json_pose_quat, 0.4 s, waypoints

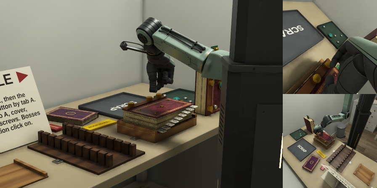R 426 256 116, 0 1 -100, 91 -42 0, 11, tips 19 35 128, 24 76 130, 8 53 78, -13 50 70. Base. Camera -1185 340 535, 97 -2 -26, -1 -100 1
{"arm": {"position": [0.426, 0.256, 0.116], "rotation": [0.002, -0.843, -0.538, -0.003], "gripper": 0.011, "thumb": [0.019, 0.035, 0.128], "index": [0.024, 0.076, 0.130], "middle": [0.008, 0.053, 0.078], "ring": [-0.013, 0.050, 0.070]}, "base": [0.000, 0.000, 0.000]}

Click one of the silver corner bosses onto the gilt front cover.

{"arm": {"position": [0.469, 0.192, 0.134], "rotation": [0.003, -0.907, -0.421, 0.000], "gripper": 0.010, "thumb": [0.022, 0.035, 0.128], "index": [0.023, 0.076, 0.130], "middle": [0.008, 0.053, 0.090], "ring": [-0.013, 0.048, 0.079]}}
